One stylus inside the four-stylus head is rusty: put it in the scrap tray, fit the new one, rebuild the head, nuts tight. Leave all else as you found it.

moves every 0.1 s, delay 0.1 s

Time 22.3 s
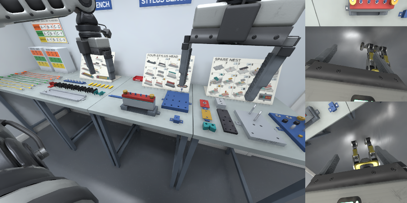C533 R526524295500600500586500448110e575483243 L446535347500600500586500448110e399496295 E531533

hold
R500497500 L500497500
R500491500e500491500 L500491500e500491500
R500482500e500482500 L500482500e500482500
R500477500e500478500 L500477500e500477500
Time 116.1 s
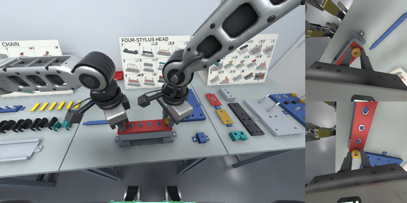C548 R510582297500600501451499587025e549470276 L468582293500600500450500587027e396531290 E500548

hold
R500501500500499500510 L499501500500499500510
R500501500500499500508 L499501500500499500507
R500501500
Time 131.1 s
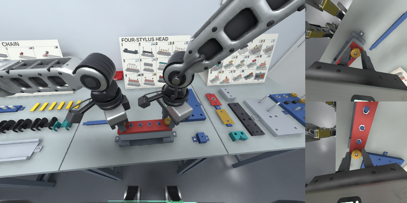C548 R511583297500600500451500587033e551471278 L468583293500600500451500587033e396533290 E500548

R500500500500477500500 L500500499500477500500e500497500
R500500500500456500500 L500500500500456500500
R500500500500446500500 L500500501500446500500
R500500500500445500500 L500500500500445500500
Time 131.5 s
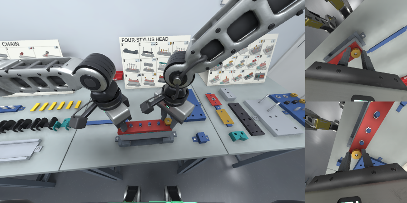C548 R511583297500600500425500566033e555474281 L468583293500600500425500566033e396532290 E500548

R500500500500445500500 L500500500500445500500
R500500500500445500500 L500500500500445500500e500498500
R500500501500445500500 L500500500500444500500
R500500500500445500500 L500500500500444501500
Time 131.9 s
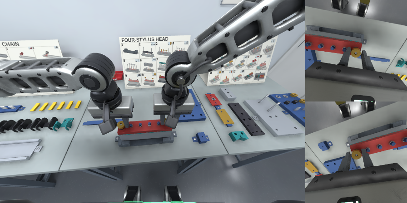C548 R511583297500600500401500488033e564481286 L468583293500600500401500488033e396532290 E500548

R500500500500445500500e510513508 L500500500500445501500
R500501500500445500500 L501500500500445500500
R500500500500445500500 L500500500500445500500
R500500500500445500500 L500500500500445500500
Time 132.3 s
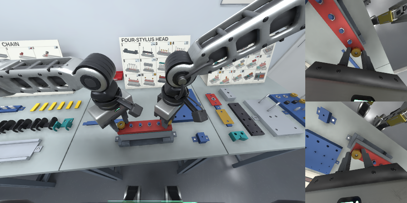C548 R510583297500600500443500418033e570487290 L468583293500600500442500418033e396533290 E500548

R500500500500445500500e507510504 L500500500500445500500e500498501
R500500500500445500500 L500500500500445500500
R500500500500445500500 L500500500500445500500
R500501500500445500500 L500500500500445500500
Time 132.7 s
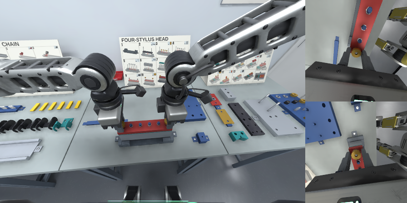C548 R511583297500600500522500402033e573493292 L468583293500600500522500402033e396533290 E500548

R500500500500445500500e505510503 L500500500500445500500
R500500500500445500500 L500500500500444500500
R500500500500445500500 L500500500500444500500
R500500500500445500500e503508503 L500500500500445500500e500498500
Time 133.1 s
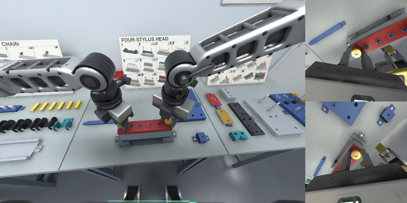C548 R511583297500600500587500451033e576498294 L468583293500600500587500451033e396533290 E500548

R500500500500445500500 L500500500500445500500
R500500500500445500500 L499500499500445500500
R500501500500445499500e502507502 L500501500500445500500
R500500500500445499500 L500500500500445500500
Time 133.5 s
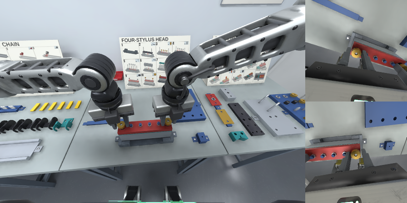C548 R511583297500600500595500531033e578503295 L468583293500600500595500531033e396534290 E500548

R500500500500444500500 L500500500500445500500e499498500
R500500500500448500500 L500500500500448500500
R500500500500468500500 L500500500500468500500
R500500500500489500500 L500500500500489500500
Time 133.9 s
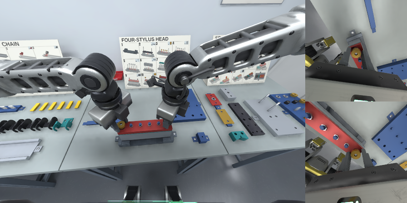C548 R511583297500600500542500591033e579506296 L468583293500600500542500591033e396533290 E500548

R500500500
R500500500500500500467 L500500500500500500467
hold
hold
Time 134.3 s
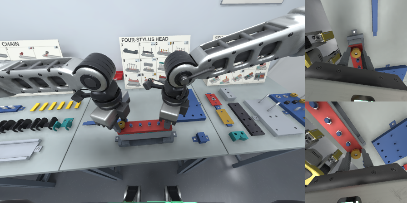C548 R511583297500600500533500594033e579506296 L468583293500600500533500594031e396533290 E500548

R500500500 L500500500
R500500500500504500500 L500500500500504500500
R500500500500524500500e497494499 L500500500500523500500
R500500500500544500500 L500500500500544500500
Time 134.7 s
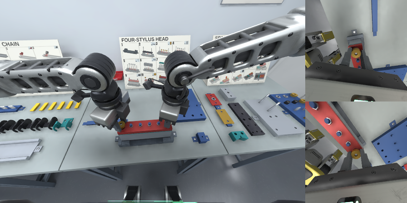C548 R511583297500600500535500594025e579506296 L468583293500600500535500594027e396533290 E500548

R500500500500553500500 L500500500500554500500
R500500500500555500500e496491498 L500500500500555500500
R500500500500555500500 L500500499500555500500
R500500500500555500500 L500500499500555500500
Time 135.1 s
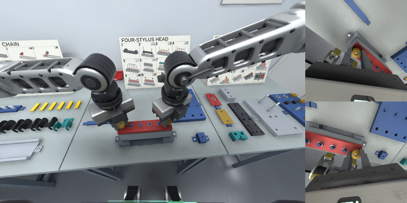C548 R510583297500600500589500546025e578503295 L468583293500600500589500546027e396534290 E500548

R500500501500556500500e496490497 L499500499500556500500
R501500501500556500500 L499500499500556500500e498498499
R501500501500555500500 L499500499500555500500
R501500501500555500500 L499500499499555500500
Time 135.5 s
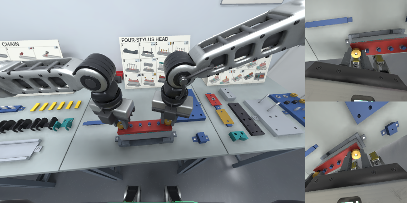C548 R510583297500600500594500465025e576498294 L468583294500600500594500465027e396534290 E500548

R501500500500556500500e495490496 L499500499499555501500
R501500500500556500500 L498500499500555501500
R502500500500555500500 L498500500500555500500e500496499
R502500500500555500500 L498500500500555501500
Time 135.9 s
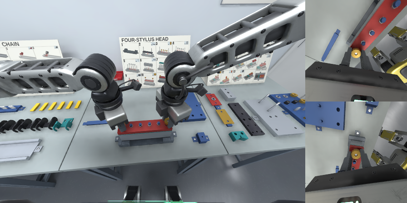C548 R510583297500600500537500407025e574494293 L468583293500600500537500407027e396534290 E500548

R502500500500555500500e492486494 L498500500500555501500
R502500500500555499500 L498500500500555501500
R502500499500556499500 L498500500500555501500
R502500499500556499500 L498500501500556501500
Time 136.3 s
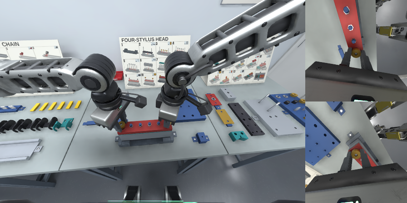C548 R510584297500600500456500410025e571489291 L468583293500600500456500410027e396533290 E500548

R502500499500555500500e488484491 L498500501500556501500
R501500499500555500500 L499500501500555500500
R501500499499555500500 L499500501500554500500e500496500
R501500499499555500500 L499500501501555500500
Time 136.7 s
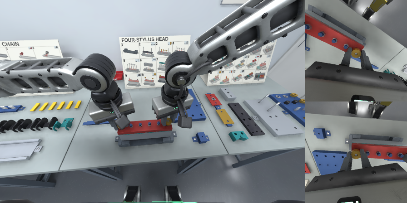C548 R510583297500600501404500473025e566483288 L468583293500600499404500473027e396533290 E500548

R501500499500555500500e481483489 L499500501501555500500
R501500499500555500500 L499500501500555500500
R500500499499556500500 L499500501500555500500
R500500499500552500500 L500500501500552500500
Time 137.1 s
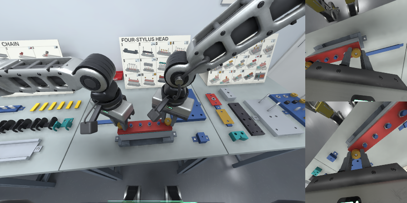C548 R511584297500600501415500553025e558476283 L468583293500600499415500553027e396532290 E500548

R500500499500532500500 L500500501500532500500
R500500499500511500500 L500500501500511500500
hold
hold
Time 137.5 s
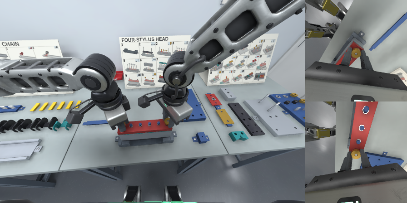C548 R511583297500600500451500587025e553472279 L468583293500600499451500587027e396532290 E500548

R500500499500499500510 L500500501500500500510
R500500499500499500508 L500500501500500500506
hold
hold
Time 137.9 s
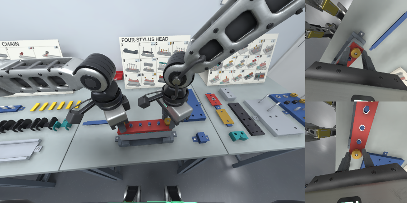C548 R511584297500600500451500587033e553472279 L468583293500600500451500587033e396532290 E500548

R500500500500497500500 L500500500500496500500
R500500500500480500500 L500500500500478500500
R500500500500462500500 L500500500500458500500
R500500500500454500500 L500500500501449500500
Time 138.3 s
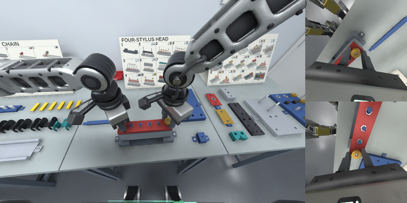C548 R511583297500600500440500580033e554473280 L468583293500600499439500579033e396533290 E500548

R500500500500453500500 L500500500501448500500e500497500
R500500500500453500500 L500500499500448500500
R500500501500453500500 L500500500500448500500
R500500501500453500500 L500500500500448500500
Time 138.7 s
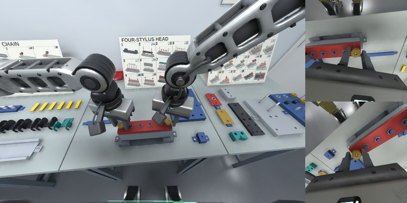C548 R511583297500600500402500522033e562479285 L468583293500600500401500514033e396532290 E500548

R500500500500453500500 L500500500500448500500
R500500500500453500500 L500500500500447500500
R500501500500452500500e508511506 L500500500500447500500e500498500
R500501500500452500500 L500500500500448500500
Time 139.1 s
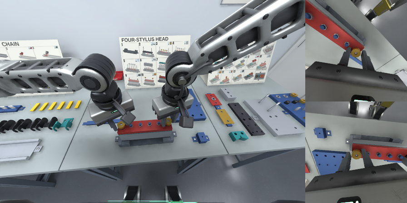C548 R511583297500600500412500453033e568485289 L468583293500600500421500439033e396533290 E500548

R499500499500453500500 L500500500500448500500
R500500500500453500500 L500500500500448500500
R500500500500453500500 L500500500500448500500
R500500500500453500500e505509504 L500500500500448500500e500499500
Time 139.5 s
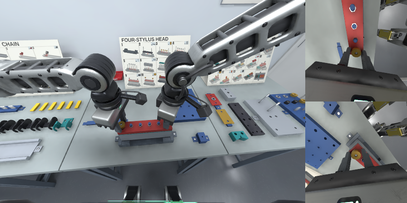C548 R511584297500600500465500406033e572490291 L468583293500600500487500401033e396533290 E500548

R500500500500453500500 L500500500500448500500
R500500500500453500500 L500500500500448500500
R500500500500452500500 L500500500500448500500
R500500500500452500500e503507502 L500500500500447500500e500499500
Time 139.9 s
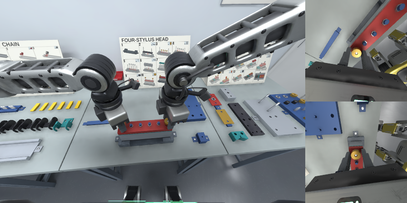C548 R511584297500600500535500406033e574495293 L468584293500600500561500421033e396533290 E500548

R500500500500453500500 L500500499500447500500
R500500500500453500500 L500500499500448500500
R500500500500456500500 L500500500500452500500
R500500500500473500500 L500500501500470500500
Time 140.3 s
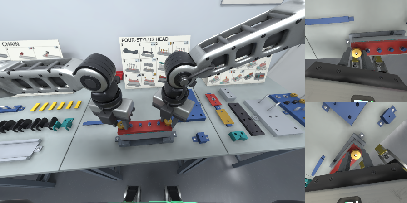C548 R511584297500600500588500453033e576499294 L468583293500600500599500488033e396534290 E500548

R500500500500490500500 L500500500500489500500
hold
R500500500500500500467 L500500500500500500467
hold
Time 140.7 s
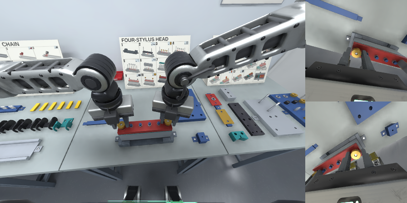C548 R511584297500600500597500476033e577500295 L468583293499600500599501516033e396534290 E500548

R501500500500501499500
hold
R501500500500504499500 L499500500500504500500
R501500500500522499500e496493498 L499500500500523500500
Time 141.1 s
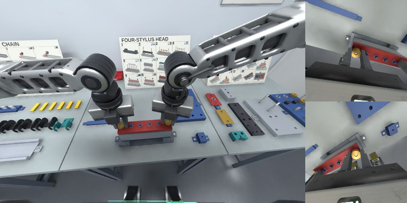C548 R510584297500600500597500476025e577500295 L468583293500600500599500516025e396534290 E500548

R501500500500542500500 L499500500500544500500e498498499
R501500500500551500500 L499500500500553500500
R501500500500553500500 L499500500500555500500
R501500500500553500500e495491495 L499500500500555500500
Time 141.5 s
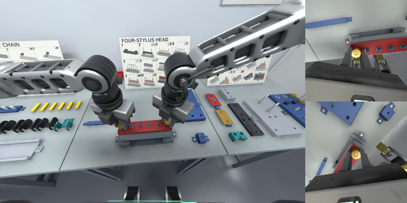C548 R510584297500600500573500431025e575498294 L468584293500600500593500463025e396534290 E500548

R501500500500553500500 L499500500500555500500e500497500
R501500500500553500500 L499500500500555500500
R501500500500553500500e492487496 L499500500500555500500
R501500500500553500500 L499500500500555500500
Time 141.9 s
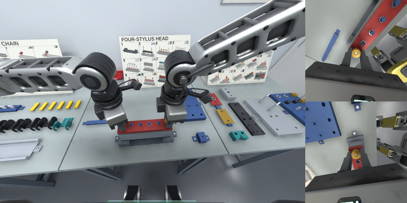C548 R510583297500600500502500400025e573492292 L468583293500600500536500407025e396532291 E500548

R501500500500553500500 L499500500500555500500
R501500500500553500500e491487494 L499500500500555500500
R501500500500553500500 L499500500500555500500
R501500499500553500500 L499500500500555500500
